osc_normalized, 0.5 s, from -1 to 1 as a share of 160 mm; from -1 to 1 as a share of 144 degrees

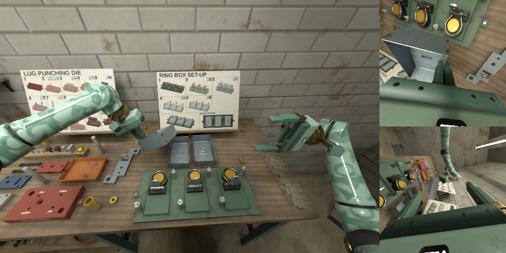R 407 -247 293, -1 100 0, 1 0 100, 110. L 511 162 187, -4 -43 -90, -7 90 -42, 2. Base. Camera 138 -4 571, 75 -4 -65, -5 -100 0

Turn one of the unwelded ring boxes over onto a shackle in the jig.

[-0.001, 0.013, 0.003, 0.000, 0.000, 0.000, -1.00, -0.231, -0.277, 0.169, -0.170, -0.011, 0.001, 1.00, 0.000, 0.000, 0.000]
